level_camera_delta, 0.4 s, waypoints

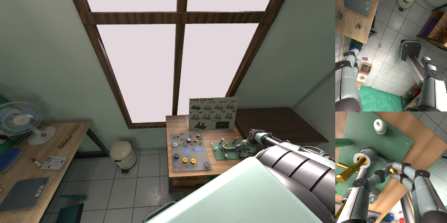R 545 810 349, 4 100 -4, 59 -6 -81, 1, tips 0 -9 144, 12 11 146, -12 8 145. L -554 340 26, 0 100 1, 90 -1 43, 126, tips 0 75 145, 12 -74 147, -12 -74 147. Base. Head -26 46. Camera 862, 0 72 69, 100 0 0

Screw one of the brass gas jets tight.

R501482500500500500503t500497500i500502500m500502500 L501500501500500500500 B500500500
